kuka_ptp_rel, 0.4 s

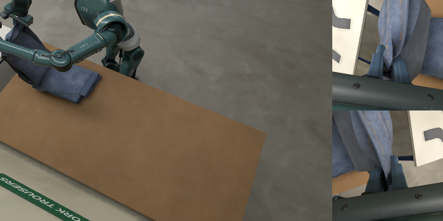R joints 127 20 -102 105 -94 91 39, 484 -73 375, 59 -22 -78, 49 -67 56, 12. L joints 99 18 -74 61 -66 81 -104, 573 -1 374, 4 -62 -78, -49 67 -56, 13. Torso joints 407. Base. Camera 185 997 1181, -17 -27 -95, -85 53 0

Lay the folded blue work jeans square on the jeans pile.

R: PTP_REL {A1 -1.21, A2 -1.06, A3 -0.62, A4 1.40, A5 -1.11, A6 -0.50, A7 2.71}
R: GRIP(6.0)
L: PTP_REL {A1 -1.72, A2 2.16, A3 -0.27, A4 3.45, A5 -0.55, A6 -1.48, A7 0.38}
L: GRIP(6.3)
